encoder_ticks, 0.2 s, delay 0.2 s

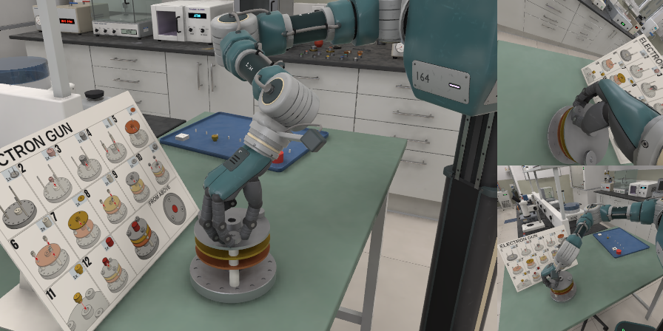R joints 83 22 -97 104 44 -79 91, 547 56 120, -1 3 -100, 100 -2 -1, 15, tips 17 32 123, 25 59 125, 7 65 126, -10 42 57, -22 41 52. Torso joints 761. Base. Camera 805 634 523, -40 -82 -41, -90 44 -1
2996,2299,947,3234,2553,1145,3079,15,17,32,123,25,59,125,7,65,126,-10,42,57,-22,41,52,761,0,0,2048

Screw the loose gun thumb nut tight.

2984,2140,971,3066,2663,827,3509,0,16,42,120,23,50,122,6,53,122,-10,42,56,-21,41,52,760,0,0,2048
